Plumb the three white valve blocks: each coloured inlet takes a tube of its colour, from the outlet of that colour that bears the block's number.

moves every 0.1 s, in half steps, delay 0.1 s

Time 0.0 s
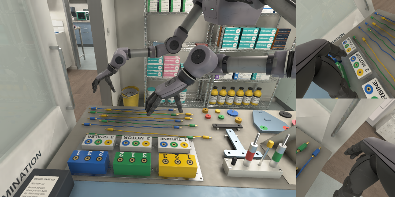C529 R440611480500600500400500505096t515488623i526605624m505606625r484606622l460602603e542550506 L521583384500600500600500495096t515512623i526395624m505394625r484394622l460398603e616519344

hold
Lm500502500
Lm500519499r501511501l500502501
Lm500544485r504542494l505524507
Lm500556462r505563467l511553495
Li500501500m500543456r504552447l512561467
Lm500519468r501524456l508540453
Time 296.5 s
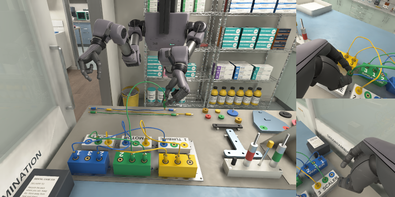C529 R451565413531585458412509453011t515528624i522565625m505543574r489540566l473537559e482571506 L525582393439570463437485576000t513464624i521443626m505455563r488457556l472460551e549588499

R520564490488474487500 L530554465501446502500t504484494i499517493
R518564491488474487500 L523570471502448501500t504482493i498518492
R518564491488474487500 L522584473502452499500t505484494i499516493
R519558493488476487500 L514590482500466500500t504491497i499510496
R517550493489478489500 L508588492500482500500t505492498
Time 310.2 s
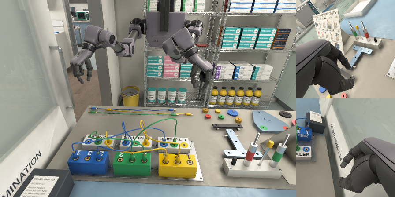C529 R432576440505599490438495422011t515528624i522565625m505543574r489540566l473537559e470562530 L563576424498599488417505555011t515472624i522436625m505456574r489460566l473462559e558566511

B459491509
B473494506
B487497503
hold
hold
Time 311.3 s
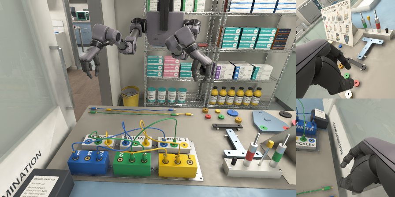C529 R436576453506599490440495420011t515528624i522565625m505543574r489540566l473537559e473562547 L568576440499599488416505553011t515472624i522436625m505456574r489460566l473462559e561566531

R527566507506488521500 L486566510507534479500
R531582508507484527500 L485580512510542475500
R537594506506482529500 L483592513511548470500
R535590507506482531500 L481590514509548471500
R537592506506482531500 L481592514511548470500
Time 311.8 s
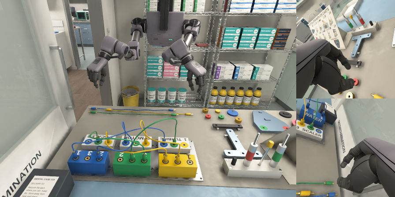C529 R442592454488599494451489414011t515528624i522565625m505543574r489540566l473537559e480574551 L565592442514599493437514576011t515472624i522436625m505456574r489460566l473462559e559578538

R535590507508482529500 L481588514511546470500
R535590507508482529500 L481590514509546471500
R531582506507482527500 L485582512507542473500
R524564506504486522500 L489564511507534479500
R515542502502492514500 L491538506505522488500
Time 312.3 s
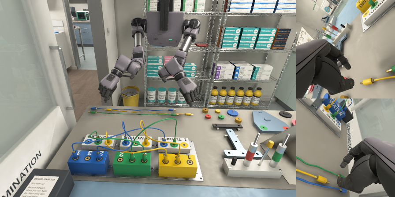C529 R450614456463593496469484406011t515528624i522565625m505543574r489540566l473537559e490586559 L562615446537593492477518596011t515472624i522436625m505456574r489460566l473462559e558592549

R506518500 L494518502501510496500
L498506499499504498500
R500498500500500500500
hold
hold
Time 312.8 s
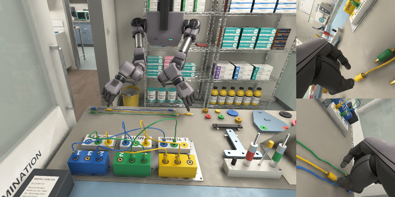C529 R452620457458590496474483405011t515528624i522565625m505543574r489540566l473537559e492589561 L561620446542590489489517598011t515472624i522436625m505456574r489460566l473462559e558594552

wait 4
R499504498502500506500 L500502500500500494500
R501510496501500512500 L498508501499500488500
R505514495501500520500 L496514501499500480500
R505518495501502527500 L494518502497500474500
R505522495502502531500 L494520500496502470500
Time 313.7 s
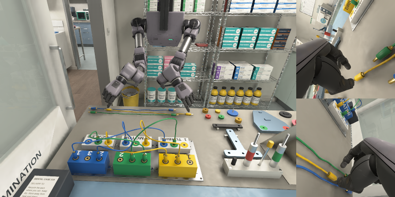C529 R451621456453588496475482405011t515528624i522565625m505543574r489540566l473537559e492588560 L561621446547588489489518598011t515472624i522436625m505456574r489460566l473462559e558594552

R504524493502500531500 L494524500496502470500
R505528495503500526500 L496528501497502474500
R503530495501500520500 L498530501499500480500
R501524498501500512500 L500524500499500488500
R499516498500500506500 L500514500500500494500
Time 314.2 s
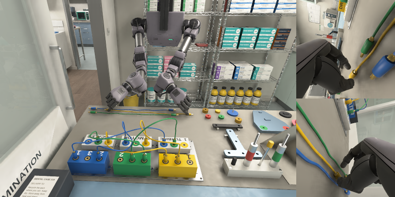C529 R452626455433574498478478405011t515528624i522565625m505543574r489540566l473537559e492586558 L560626446566574487495522597011t515472624i522436625m505456574r489460566l473462559e557593551

R500510500 L500508500
R499508502t503500500
hold
Lt503500500
Rt504501500i500499500 Lt502499500i500501500
R498508509t503504500i500496500 Lt502496500i500504500
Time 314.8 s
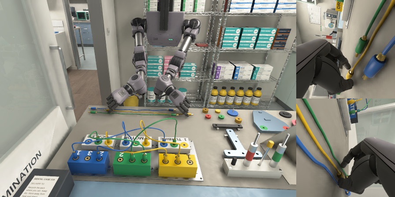C529 R452628454429570498479477405011t512528624i522565625m505543574r489540566l473537559e492584557 L560628446570571487496522597011t513472624i522436625m505456574r489460566l473462559e557592550

R499510513
Ri500496500 Lt502496500i500504500
Rt502502501i499496500 Lt502496500i500504500
Ri500496500 Lt502496500i500504500
Rt503502501i500496500 L501504502t502496500i500505500
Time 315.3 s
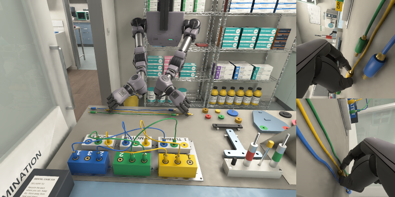C529 R452628455429571498479477405004t512532624i521559625m505543574r489540566l473537559e493586559 L560628446570571487496522597004t513467624i521441625m505456574r489460566l473462559e557592551

Rt503504500i500495500 Lt502498500i500501500
Rt503505500i500500499 Lt502497499i500504498r500500499
Ri500496498 Lt502492498i499508497m500500497r500500497l500500497
Rt503509498i499491497m500500497r500500498l500500498
Rt504510497i499490497r500500497 Lt502492498m500500497r500500497
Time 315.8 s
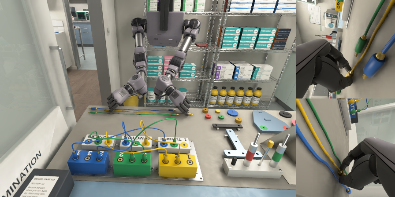C529 R453628455429571498479477405001t512534625i521557625m505543574r489540566l473537559e493586559 L560628446570571487496522597001t513466624i521443625m505456573r489460565l473462558e557592551

Rm500500497l500500497 Li499508497m500500497r500500497l500500498
Ri499491497m500500497r500500497 Lm500500497r500500497l500500498
Rt504510497i499490496m500500497r500500497l500500498 Lt503491498m500500497r500500497l500500498
R497496503500500494500t505515495i499485494m500500497l500500498 L501492502500500506500t503486496i499513495m500500497r500500497l500500498
R497482503500500485500t505516495i499484494m500500497r500500497l500500498 L501480502502500514500t503485495i499514494m500500497l500499498
R501460502498500469500m500500497l500501498 L496458501502500531500t503489496i499511496m500500497r500499497l500499498
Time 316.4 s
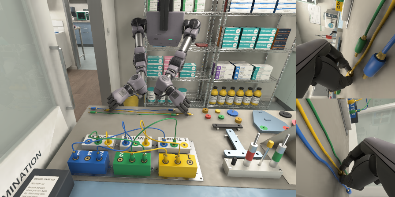C529 R452628455430571498479477405000t512535624i521555625m505543568r489540561l473537555e493587559 L560628446569572487496522597000t513465624i521444625m505456567r489460560l473462554e557592551

R506442498494500456500t504515495i499486494m500500497r500501497l500501498 L494440500504500545500t503491497i499509497m500500497l500499498
R512430497494502446500t504515495i499486494m500500497l500501498 L489426499505498555500t503493498i499507497m500499498l500499498
R514430496493502444500m500501498r500501498l500501498 L487426499505496557500t503491498i499509497m500499498r500498499
R519418493491508444500m500501498r500501499 L485412498501490558500t503490497i499511496l500499499
R522412490488516447500m500501499r500501499l500501499 L487398497498484554500t503488496i499512495
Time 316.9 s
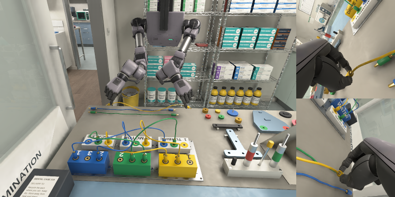C529 R455615455462592495471483406000t512536624i521554625m505544564r488541557l473539552e493586559 L557614447536593489487516598001t513465624i521443625m505456563r488459557l472460551e556592551

R527398484486526450500 L487380497495474551500t503486495i499514494
R530396479485532454500 L486374495494468547500t504485495i499515494
R531396477484534457500 L482372496493464543500t504486496i499513495
R534394478484536457500t504511497i499490496r500501499l500501499 L484368496491462544500t504491498i500508497r500500499
R532396479484538457500t504506499i499495498 L485372498491464544500t503494499i499506498
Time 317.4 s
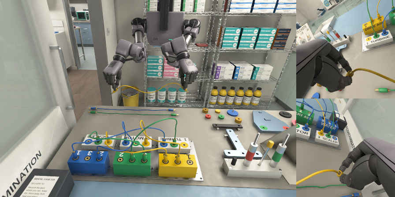C529 R464591451502599486445490417000t512536624i521554625m505545563r488542556l472540551e492575552 L552585446495599487459510591000t513465624i521444625m505455563r488457556l472460551e555582543

R532396481485538459500r500501500l500501500 L485374498493464543500m500500501r500500501
R529412484486532464500t504507498m500500501r500500501l500500501 L487390499494470537500t503493498l500500501
R524434487489522474500t503507498 L489418499495476528500t503492497i500508497
R513464494494514485500t502507498l500499501 L494454500498486517500t502493498i499507498
R505484496 L498482501t502493498
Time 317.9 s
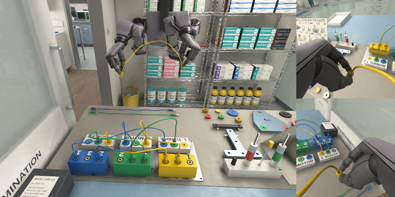C529 R472568446526592471423502436000t513535624i521555626m505545563r488543556l472540551e492562547 L547558445470592476436499577002t514466624i521443626m505455564r488457557l472460551e554567535

hold
Rr500499501
hold
R498502501
R497512503501494504500 L500514500501506496500
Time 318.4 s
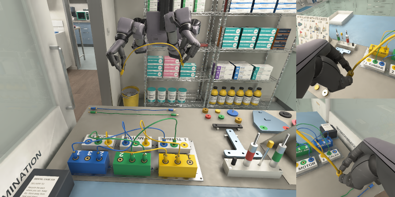C529 R473565445529590469421504439000t513535624i521555626m505545564r488542557l472540552e493560546 L547554445466590474433495574002t514466624i521443626m505455564r488457557l472460552e554565534

R493528506505486511500 L500534500501512489500
R489550511507478519500 L501560502503520481500
R486568516511470526500 L501580504503526474500
R482578519512466530500 L501592504504532470500
R482578519513464532500 L501596504506532469500
